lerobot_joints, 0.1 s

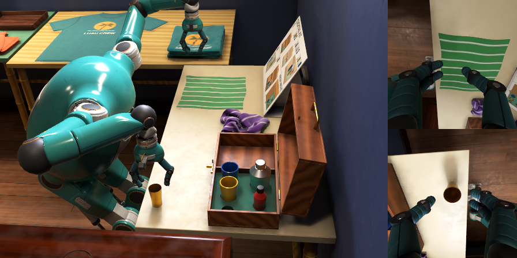R joints 113 125 -67 137 -66 90 40, 322 -371 904, 1 -1 -100, -100 0 -1, 65, tips 0 -42 145, 12 41 147, -12 40 147. L joints 126 123 -71 120 -65 105 30, 345 430 972, 0 0 -100, 100 1 0, 35, tips 0 27 145, 12 -26 146, -12 -26 146. Torso joints 326. Base. Camera 640 -1384 1825, -14 81 -57, 99 13 -6
{"right_j1.pos": 113.1, "right_j2.pos": 125.3, "right_j3.pos": -67.2, "right_j4.pos": 137.1, "right_j5.pos": -65.8, "right_j6.pos": 89.7, "right_j7.pos": 40.3, "right_grip.pos": 52, "right_thumb_x.pos": 0.0, "right_thumb_y.pos": -41.9, "right_thumb_z.pos": 145.4, "right_index_x.pos": 11.5, "right_index_y.pos": 40.9, "right_index_z.pos": 146.5, "right_middle_x.pos": -11.5, "right_middle_y.pos": 40.4, "right_middle_z.pos": 146.7, "left_j1.pos": 126.1, "left_j2.pos": 123.3, "left_j3.pos": -70.9, "left_j4.pos": 120.1, "left_j5.pos": -64.7, "left_j6.pos": 105.5, "left_j7.pos": 29.9, "left_grip.pos": 28, "left_thumb_x.pos": 0.0, "left_thumb_y.pos": 26.5, "left_thumb_z.pos": 145.1, "left_index_x.pos": 11.5, "left_index_y.pos": -25.8, "left_index_z.pos": 146.4, "left_middle_x.pos": -11.5, "left_middle_y.pos": -25.8, "left_middle_z.pos": 146.4, "t1.pos": 326.4, "forward.pos": 0.0, "left.pos": 0.0, "turn_left.pos": 0.0}

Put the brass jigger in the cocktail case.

{"right_j1.pos": 112.2, "right_j2.pos": 125.1, "right_j3.pos": -68.0, "right_j4.pos": 137.6, "right_j5.pos": -66.9, "right_j6.pos": 88.2, "right_j7.pos": 40.5, "right_grip.pos": 52, "right_thumb_x.pos": 0.0, "right_thumb_y.pos": -42.1, "right_thumb_z.pos": 145.4, "right_index_x.pos": 11.5, "right_index_y.pos": 40.4, "right_index_z.pos": 146.5, "right_middle_x.pos": -11.5, "right_middle_y.pos": 40.7, "right_middle_z.pos": 146.7, "left_j1.pos": 126.1, "left_j2.pos": 123.3, "left_j3.pos": -70.9, "left_j4.pos": 120.2, "left_j5.pos": -64.6, "left_j6.pos": 105.5, "left_j7.pos": 29.9, "left_grip.pos": 28, "left_thumb_x.pos": 0.0, "left_thumb_y.pos": 26.9, "left_thumb_z.pos": 145.2, "left_index_x.pos": 11.5, "left_index_y.pos": -26.2, "left_index_z.pos": 146.5, "left_middle_x.pos": -11.5, "left_middle_y.pos": -26.2, "left_middle_z.pos": 146.5, "t1.pos": 326.4, "forward.pos": 0.0, "left.pos": 0.0, "turn_left.pos": 0.0}
